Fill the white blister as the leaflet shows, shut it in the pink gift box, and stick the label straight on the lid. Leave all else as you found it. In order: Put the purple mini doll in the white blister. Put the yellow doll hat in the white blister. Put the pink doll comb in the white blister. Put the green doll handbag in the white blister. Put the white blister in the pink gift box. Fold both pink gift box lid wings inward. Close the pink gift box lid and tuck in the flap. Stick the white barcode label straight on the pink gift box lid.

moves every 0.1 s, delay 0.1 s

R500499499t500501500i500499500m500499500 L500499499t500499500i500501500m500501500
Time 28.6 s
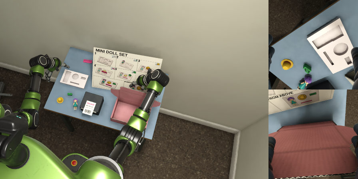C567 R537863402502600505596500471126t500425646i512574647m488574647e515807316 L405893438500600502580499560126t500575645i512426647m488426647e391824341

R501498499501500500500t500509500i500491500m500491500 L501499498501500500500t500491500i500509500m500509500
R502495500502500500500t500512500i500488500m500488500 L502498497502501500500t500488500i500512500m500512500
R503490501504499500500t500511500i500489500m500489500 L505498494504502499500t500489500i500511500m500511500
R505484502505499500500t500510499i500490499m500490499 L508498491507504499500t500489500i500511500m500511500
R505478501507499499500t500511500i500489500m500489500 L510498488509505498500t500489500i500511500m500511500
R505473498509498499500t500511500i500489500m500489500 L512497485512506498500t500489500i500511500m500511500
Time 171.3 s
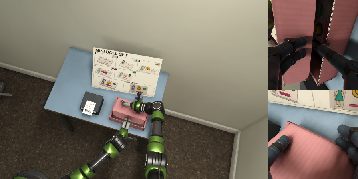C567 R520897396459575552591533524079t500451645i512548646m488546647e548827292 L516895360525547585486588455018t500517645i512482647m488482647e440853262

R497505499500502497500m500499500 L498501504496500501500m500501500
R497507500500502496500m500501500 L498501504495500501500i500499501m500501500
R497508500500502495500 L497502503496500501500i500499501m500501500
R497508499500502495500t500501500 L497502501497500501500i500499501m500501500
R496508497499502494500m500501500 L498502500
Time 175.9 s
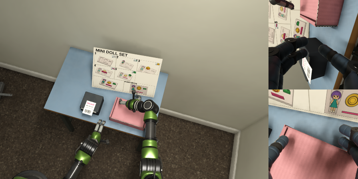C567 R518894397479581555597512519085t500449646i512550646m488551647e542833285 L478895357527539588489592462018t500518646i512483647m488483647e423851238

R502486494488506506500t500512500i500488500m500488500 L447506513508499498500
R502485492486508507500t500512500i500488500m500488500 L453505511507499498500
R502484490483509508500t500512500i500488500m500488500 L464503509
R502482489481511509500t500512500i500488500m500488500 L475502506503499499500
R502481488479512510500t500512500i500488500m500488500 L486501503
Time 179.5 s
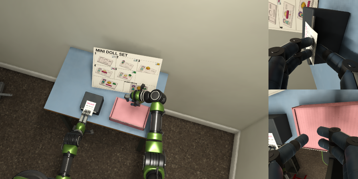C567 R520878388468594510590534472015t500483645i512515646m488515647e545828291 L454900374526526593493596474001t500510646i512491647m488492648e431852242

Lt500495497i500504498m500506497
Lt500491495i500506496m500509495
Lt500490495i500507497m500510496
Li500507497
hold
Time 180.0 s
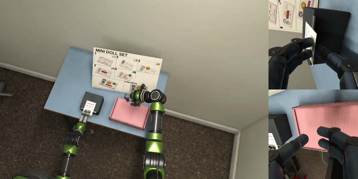C567 R520878388468594510590534472015t500483645i512515646m488515647e545828291 L455899374526526593493596475000t500508645i512493646m488493647e431852242

L500499498
L499497497
L499493494
L498489491
L497484488i500507497
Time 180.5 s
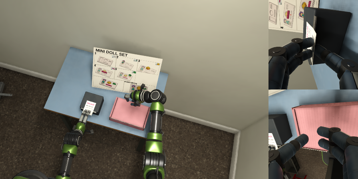C567 R520878388468594510590534472015t500483645i512515646m488515647e545828291 L455899374526526593493596475000t500507644i512493646m488494647e431852241

L496479487
L498477488
L500478488
L508479490
L519481491
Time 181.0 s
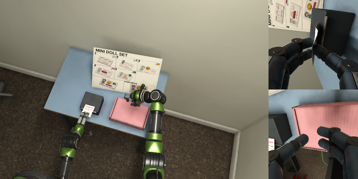C567 R520878388468594510590534472015t500483645i512515646m488515647e545828291 L454891369526527593493596474000t500506644i512493646m488494647e430851236

L533483493
L545485495500501499500
L553487498
L556489501
L557491502
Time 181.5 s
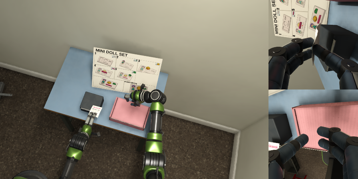C567 R520878388468594510590534472015t500483645i512515646m488515647e545828291 L468884367526527593493596474000t500506644i512493646m488494647e426851238

L557493502
L557494501
L557496500500502500500
L557498501499502500500
L557501502498502501500
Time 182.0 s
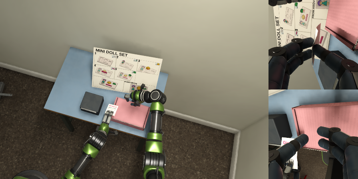C567 R520878388468594510590534472015t500483645i512515646m488515647e545828291 L490881369527526593494596474000t500506644i512493646m488494647e429853251

L555503505498501501500t500493498m500509496
L550504507497500502500
L541504507
L529502506498500501500
L517501503
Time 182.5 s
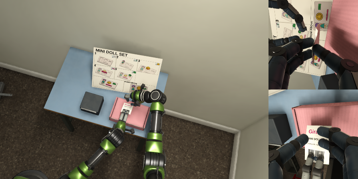C567 R520878388468594510590534472015t500483645i512515646m488515647e545828291 L515883372527530592492596472000t500506645i512493646m488494647e441852264

L508500501499501500500
hold
hold
hold
L499501499
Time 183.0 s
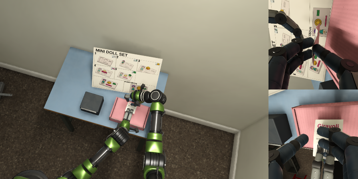C567 R520878388468594510590534472015t500483645i512515646m488515647e545828291 L519883373528531591491595470000t500506645i512493646m488494647e444852267

L499503499
L498507499499501500500
L498510499
L498512498498501501500
L499513497496501502500
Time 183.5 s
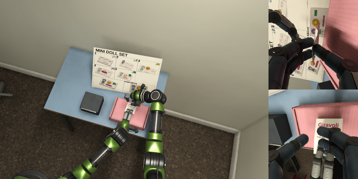C567 R520878388468594510590534472015t500483645i512515646m488515647e545828291 L519886373528532590491595469000t500506645i512493646m488494647e444852267

R500500498 L499513496493501502500
R499503498 L498512495491500503500
R499507497 L498511494488500504500
R499512496 L498509494486500505500
R499516495 L498508495485500506500
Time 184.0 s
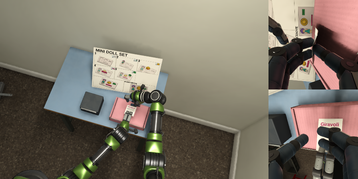C567 R520879387468594510590534473015t500483645i512515646m488515647e545828291 L519892372527544586487590458000t500506645i512493646m488494647e445851268

R499518495 L498507496485500506500
R498519495 L499507497486500505500
R498520495 L499506497487500505500
R498520495500499500500 L500504498489500504500
R499520495 L500502499492500503500
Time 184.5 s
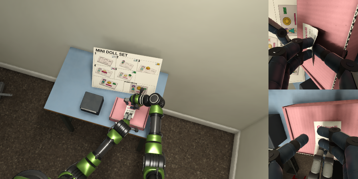C567 R520888386468594510590534473015t500483645i512515646m488515647e545829290 L518896370524563574481578440000t500506645i512493646m488494647e450850274

R499518495
R499517495
R499514496
R499513497
R499510499 L499500499
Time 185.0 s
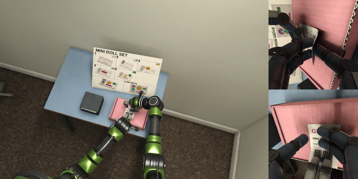C567 R520896384467594510590534473015t500483645i512515646m488515647e545829290 L518897370522567571480574436000t500506645i512493646m488494647e452849277

R499509499
R499506499
R499506498
Ri500503501
R499505498i500504502m500504502
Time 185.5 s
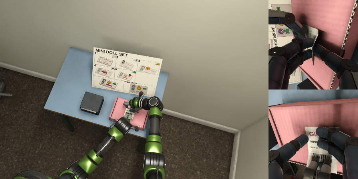C567 R520898384468594510590534473012t500483645i512513645m488513645e545827291 L518897370522567571479574436000t500507645i512493646m488494647e452849277

hold
Ri500505503m500505503
Ri500506503m500506503
Ri500507503m500507503
Ri500508503 Lt500496498i500504498m500504498
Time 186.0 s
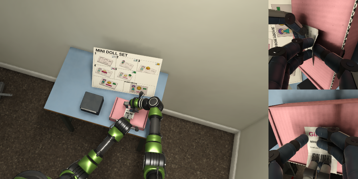C567 R520898384468594510590534473012t500483645i512512645m488512645e545827291 L518897370522567571479574436000t500507645i512493646m488494647e452849277

Rm500508503 Lt500499500i500501500m500501500
Ri500509503m500509503 Lt500502500i500498500m500498500
Ri500509504m500509504 Lt500503500i500497500m500497500
Ri500510504m500510504 Lt500504500i500496500m500496500
Ri500510504 Lt500508500i500492500m500491500
Ri500510504 Lt500508500
